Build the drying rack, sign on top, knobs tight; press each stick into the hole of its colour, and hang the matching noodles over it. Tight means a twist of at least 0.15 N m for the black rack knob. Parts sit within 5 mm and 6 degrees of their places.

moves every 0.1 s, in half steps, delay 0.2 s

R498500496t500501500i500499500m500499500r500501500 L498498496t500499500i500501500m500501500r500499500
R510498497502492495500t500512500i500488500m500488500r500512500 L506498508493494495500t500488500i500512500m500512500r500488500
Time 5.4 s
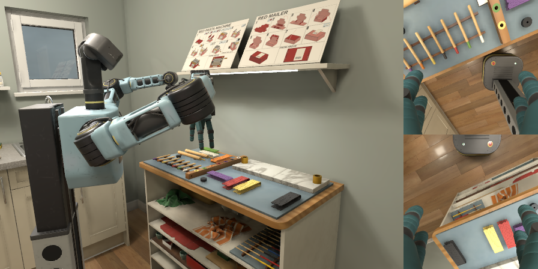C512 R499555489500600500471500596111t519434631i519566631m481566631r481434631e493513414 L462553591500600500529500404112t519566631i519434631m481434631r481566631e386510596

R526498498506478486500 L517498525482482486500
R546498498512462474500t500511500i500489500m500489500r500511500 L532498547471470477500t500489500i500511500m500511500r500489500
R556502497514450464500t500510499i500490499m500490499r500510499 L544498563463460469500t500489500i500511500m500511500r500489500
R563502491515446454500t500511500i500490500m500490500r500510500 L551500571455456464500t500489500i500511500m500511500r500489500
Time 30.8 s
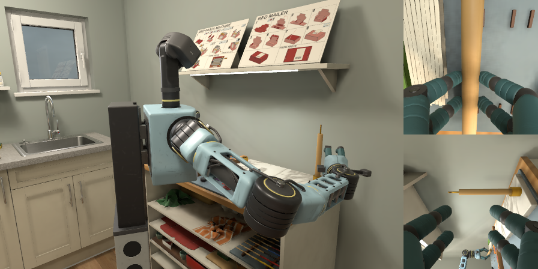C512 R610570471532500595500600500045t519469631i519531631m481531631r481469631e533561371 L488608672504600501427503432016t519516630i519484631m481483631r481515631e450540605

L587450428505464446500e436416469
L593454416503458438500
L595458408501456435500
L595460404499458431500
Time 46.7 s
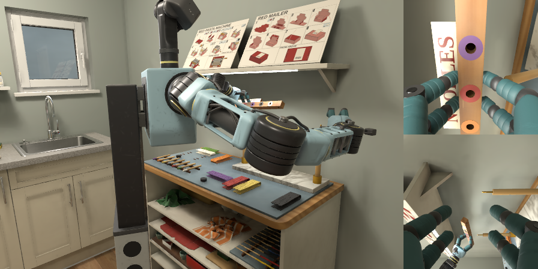C512 R610539471532500595500600500045t519469631i519531631m481531631r481469631e533530371 L560534599571550550463586466021t519518630i519481630m481481630r481518631e454514606

L577502413530504470500
L577502408527498469500e611612441
L576504405524492468500e612594429
L571508405524488468500e610578419
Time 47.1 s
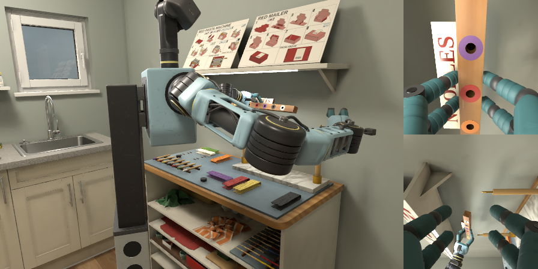C512 R610539471532500595500600500045t519469631i519531631m481531631r481469631e533530371 L574534587579528554476596485021t519518630i519481630m481481630r481518631e473539599

L562512409521484470500e601564415
L549518427516486474500
L532524447511490481500
L514532471506494490500
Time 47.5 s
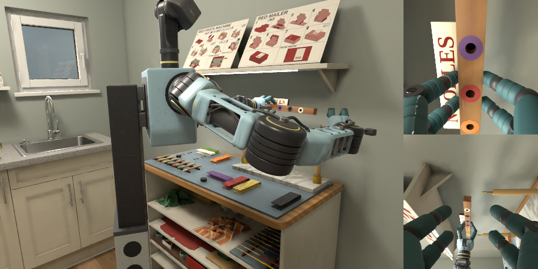C512 R610539471532500595500600500045t519469631i519531631m481531631r481469631e533530371 L586535571577506563494600497021t519518630i519481630m481481630r481518631e491551585

L504536489
L497534499502500499500
L496528502
L496518502
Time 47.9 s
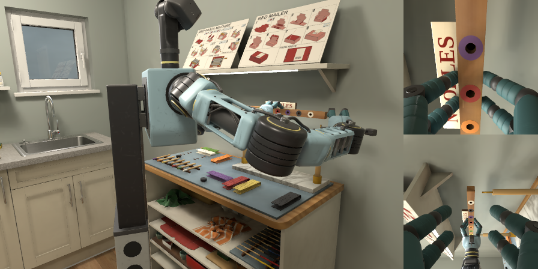C512 R610539470532500595500600500045t519469631i519531631m481531631r481469631e533530371 L590541566575499567501600501021t519518630i519481630m481481630r481518631e493555581

hold
hold
hold
hold
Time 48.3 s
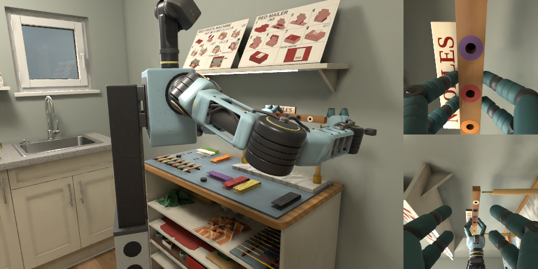C512 R610539470532500595500600500045t519469631i519531631m481531631r481469631e533530371 L590544566575498566500600502021t519518630i519481630m481481630r481518631e492555580

hold
L496498502
L495498503
hold
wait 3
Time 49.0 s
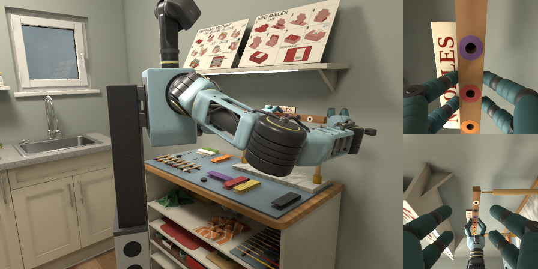C512 R610539470532500595500600500045t519469631i519531631m481531631r481469631e533530371 L589544566575499566500600502021t519518630i519481630m481481630r481518631e492555581

L497502499
L497508499t500470485i500544466r500456467
L497514499
L496520502
L496526502
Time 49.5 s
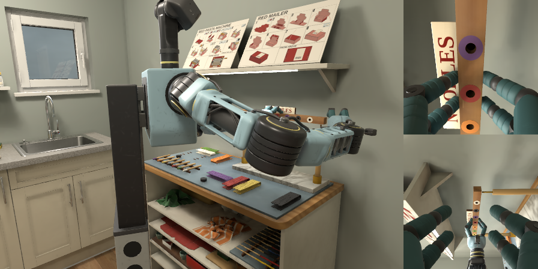C512 R610539470532500595500600500045t519469631i519531631m481531631r481469631e533530371 L589545566575498566500600502021t519518630i519481630m481481630r481518631e491556581

L496530502499500498500
L498532501
L498534501
L497532499e498502496
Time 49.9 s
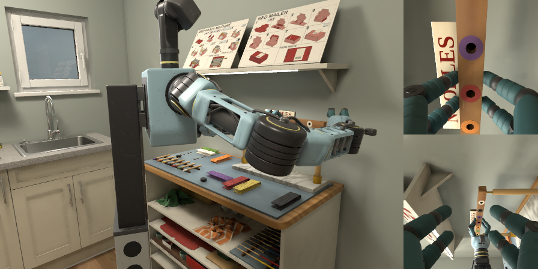C512 R610539470532500595500600500045t519469631i519531631m481531631r481469631e533530371 L590550566575498566501600502021t519518630i519481630m481481630r481518631e490557580

L496526500
L496516500
hold
hold
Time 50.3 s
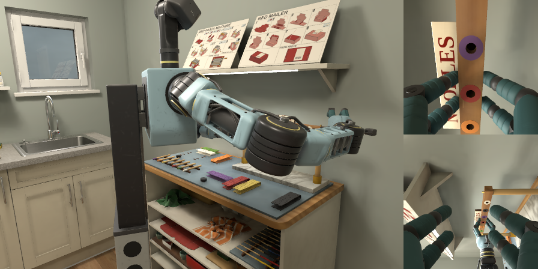C512 R610539470532500595500600500045t519469631i519531631m481531631r481469631e533530371 L590556566575498566501600502021t519518630i519481630m481481630r481518631e489558579

L498498501
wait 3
Lt500484494i500526487m500526487r500474487
Lt500501500i500501500m500501500r500501500
Lt500502500i500498500m500498500r500502500
Lt500504500i500496500m500496500r500504500
Lt500507500i500493500m500493500r500507500
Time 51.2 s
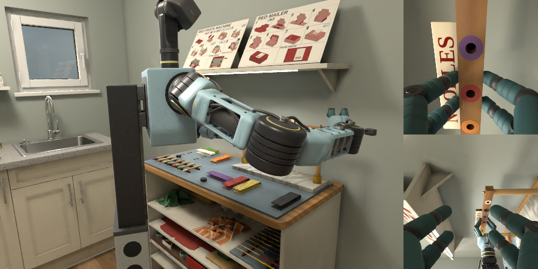C512 R610539470532500595500600500045t519469631i519531631m481531631r481469631e533530371 L590556566575498566501600501024t519520631i519480631m481480631r481520631e490558579

Lt500508500i500492500m500492500r500508500
Lt500505500i500495500m500495500r500505500
hold
L491500495
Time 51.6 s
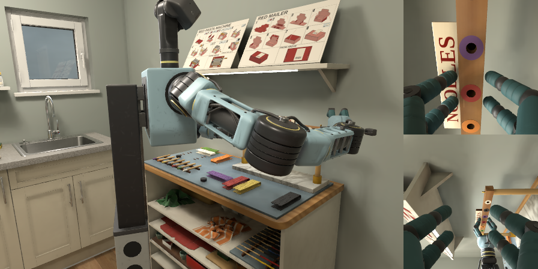C512 R610539470532500595500600500045t519469631i519531631m481531631r481469631e533530371 L590556566575498566501600502038t519527631i519473631m481474631r481527631e490558579

L480500486
L465498475499504507500
L457492468497510517500
L453490468495516531500t500501500i500499500m500499500r500501500
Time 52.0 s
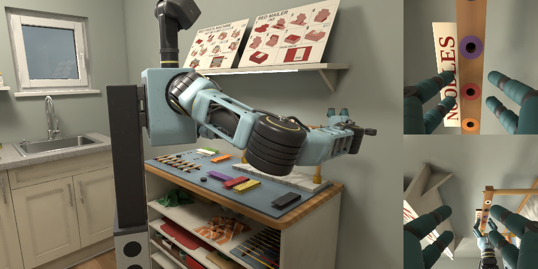C512 R610539470532500595500600500045t519469631i519531631m481531631r481469631e533530371 L588556565575498566501600501040t519528631i519472631m481472631r481528631e488558579

L455488471492524546500e483480533
L454490474491528558500e487470537
L452492475487532564500
L448500472483532564500
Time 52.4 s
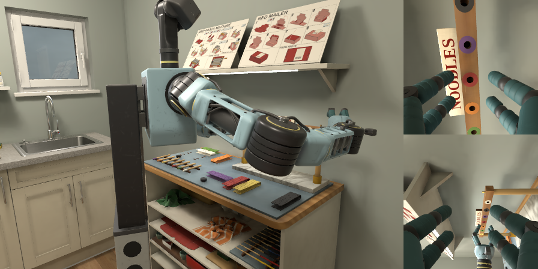C512 R610539470532500595500600500045t519469631i519531631m481531631r481469631e533530371 L580555559580517558480598499041t519529631i519472631m481472631r481529631e485556584

L443508470479532566500
L438518470476532565500
L434524470472532565500
L429534473468532562500
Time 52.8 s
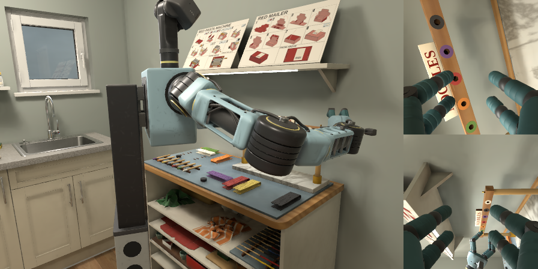C512 R610539470532500595500600500045t519469631i519531631m481531631r481469631e533530371 L571556554576553539444583497041t519529631i519472631m481472631r481529631e483551589

L423542475466530562500e475486521
L416550479462530559500e462488523
L411556482459530558500e449488523
L406564486456532555500
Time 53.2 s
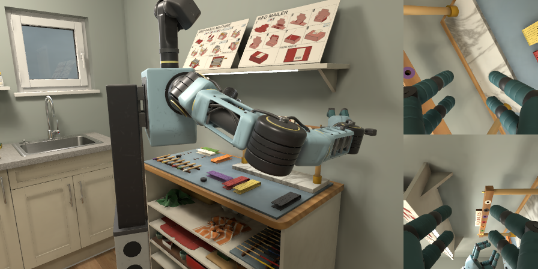C512 R610539470532500595500600500045t519469631i519531631m481531631r481469631e533530371 L559564548555582513417556497042t519529631i519472631m481472631r481529631e479549592

L402570491453534554500
L395574496451534551500
L392578502450536547500
L388580508448538544500
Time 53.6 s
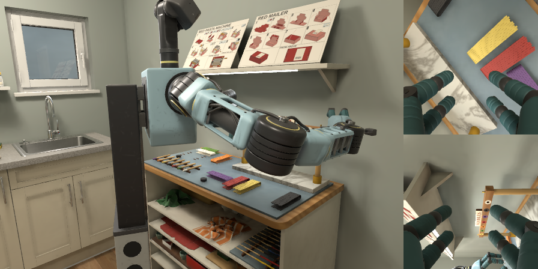C512 R610539470532500595500600500045t519469631i519531631m481531631r481469631e533530371 L542575545525595482404527505042t519529631i519472631m481472631r481529631e466546596

L385582516449540541500
L383584524449542536500
L379584531449542532500e454498493
L385578534453542527500e468510489
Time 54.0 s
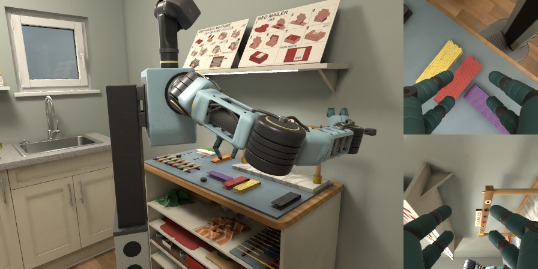C512 R610539471532500595500600500045t519469631i519531631m481531631r481469631e533530371 L522589545493587451403505523042t519529631i519472631m481472631r481529631e452541598

L398568533460538522500
L423548525470530515500
L455526513
hold
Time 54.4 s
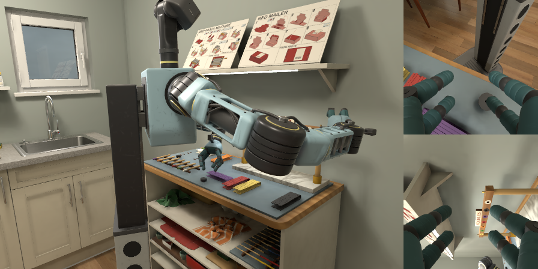C512 R610539471532500595500600500045t519469631i519531631m481531631r481469631e533530371 L502602550467568434411501545042t519529631i519472631m481472631r481529631e448542597

hold
hold
hold
hold
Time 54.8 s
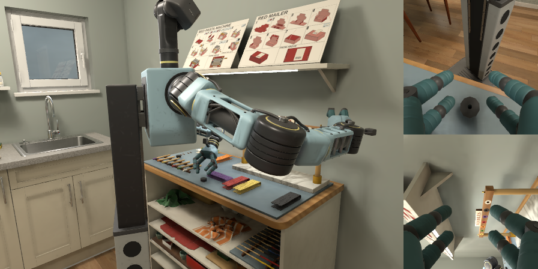C512 R610539471532500595500600500045t519469631i519531631m481531631r481469631e533530371 L499604551462564433413501549042t519529631i519472631m481472631r481529631e448543596

L500502500
hold
hold
L499500498
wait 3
